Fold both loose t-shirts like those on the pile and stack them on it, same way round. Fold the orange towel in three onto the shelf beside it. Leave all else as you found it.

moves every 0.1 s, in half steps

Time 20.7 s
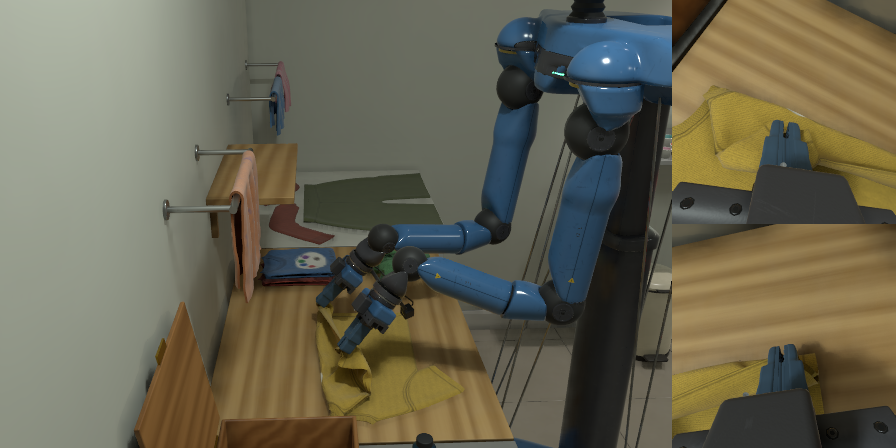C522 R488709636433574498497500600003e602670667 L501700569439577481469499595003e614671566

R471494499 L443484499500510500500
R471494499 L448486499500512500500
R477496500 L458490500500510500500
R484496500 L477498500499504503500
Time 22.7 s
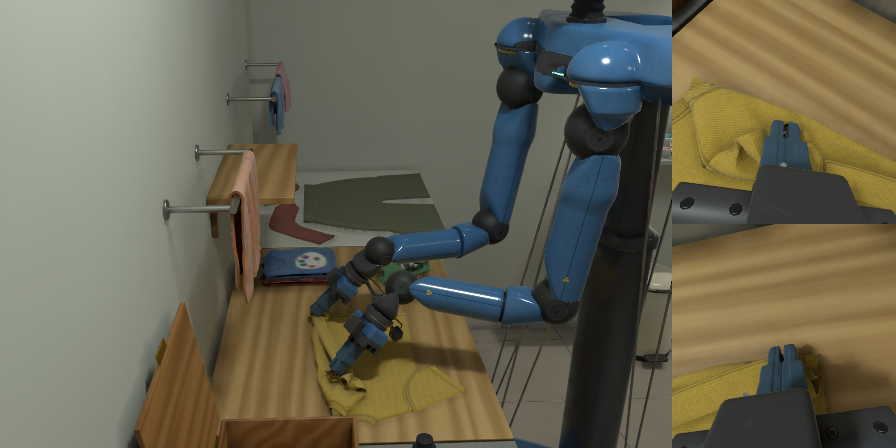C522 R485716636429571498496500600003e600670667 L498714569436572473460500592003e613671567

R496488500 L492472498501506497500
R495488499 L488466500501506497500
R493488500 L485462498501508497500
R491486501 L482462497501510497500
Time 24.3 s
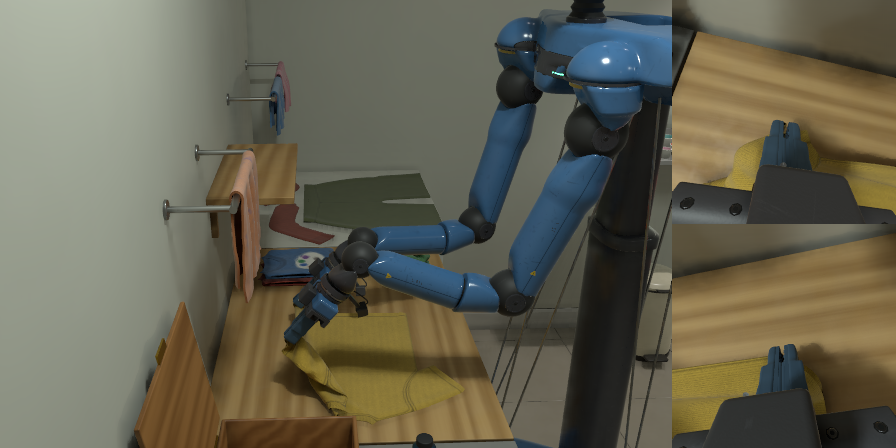C522 R474709635429571498496500600003e591668664 L473693567436577497495499600003e589665566

L491506501
L497500499
hold
hold
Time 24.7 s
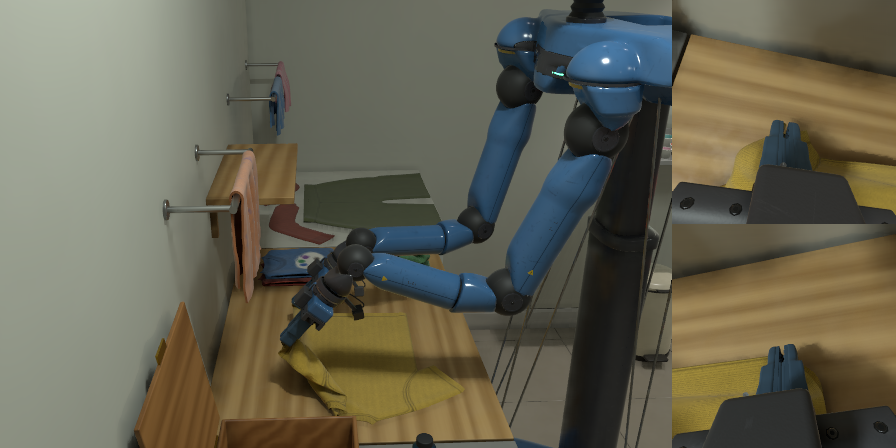C522 R474709635429571498496500600003e590668664 L472694567436577498496499600003e588665566

hold
hold
R497502499 L491504501500506500500
R496502500499500498500 L479510503499512498500
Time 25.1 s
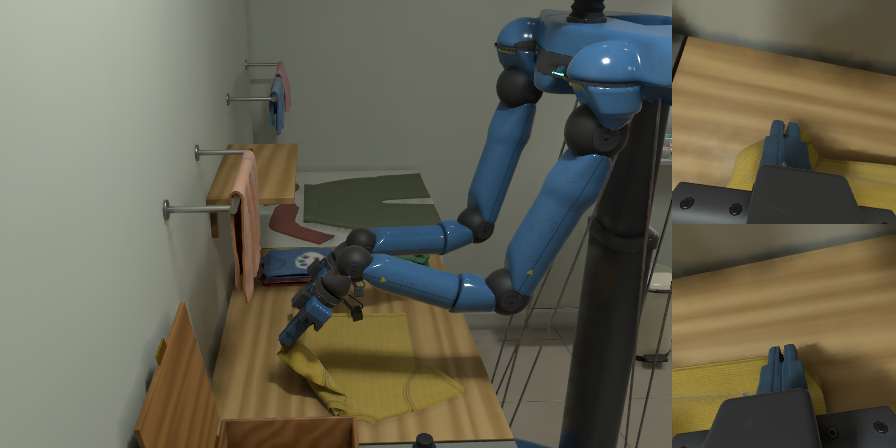C522 R473710635429571498496500600003e590668664 L470694567436577500499499600003e587665566

R494504501501500497500 L470516504499516498500
R491506501501500497500 L465520507499520498500
R490508499500500496500 L463526508501522497500
R491508501501500495500 L460530508500524496500
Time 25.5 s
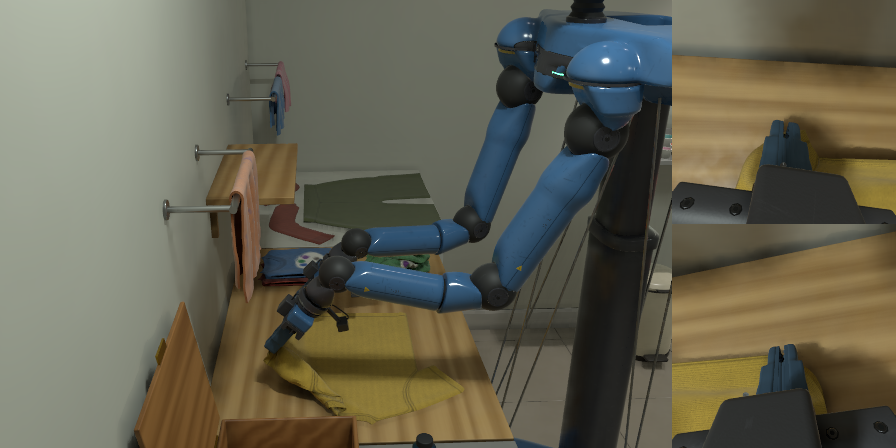C522 R471711635431573498496500600003e588667663 L462700569439578509515500599003e580661564

R491508501501500495500 L460532508500524496500
R490508499500500496500 L465534507499524498500
R492506498500500496500 L469536507499524498500
R493506500500500496500 L474534507500520496500
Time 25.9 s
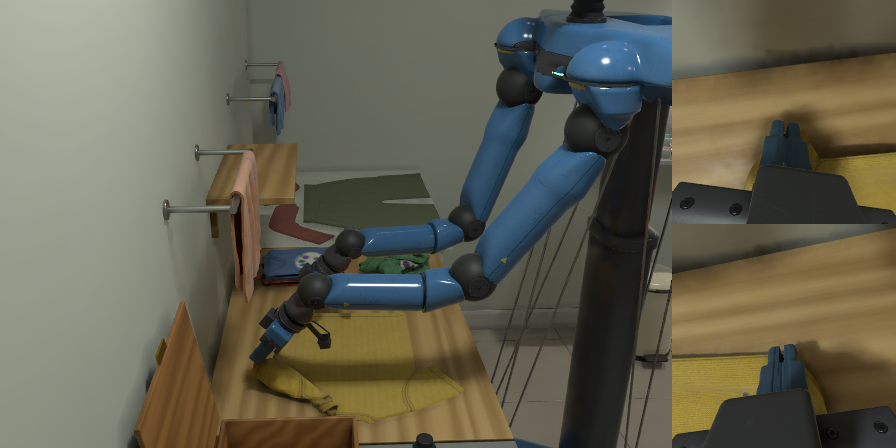C522 R469713635434575498496500600003e584666662 L455707570442580518530500595003e569655563

R494504501 L480530505498516497500
R496504500501500497500 L489524504499514498500
L495512503
hold
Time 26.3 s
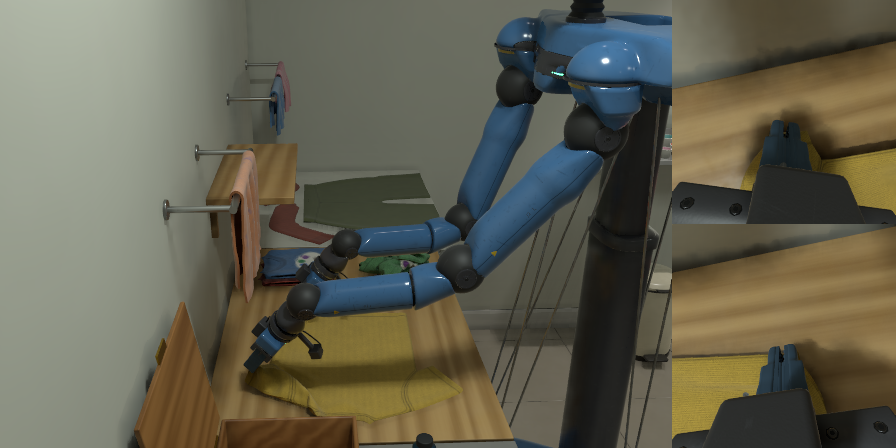C522 R468714635435576498497500600003e582665662 L452712571446581523539499592003e562649561

hold
hold
hold
hold
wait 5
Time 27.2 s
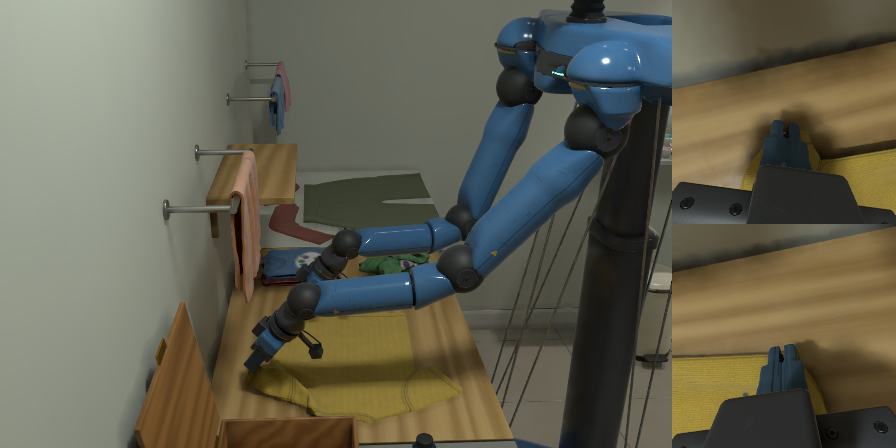C522 R468714635435576498497500600003e582665662 L452712571446581523539499592003e562649562

R503498501 L504490500500498500500
R504496500 L512480500500496500500
R507492500 L517474501500494500500
R507490500 L520470502501490502500
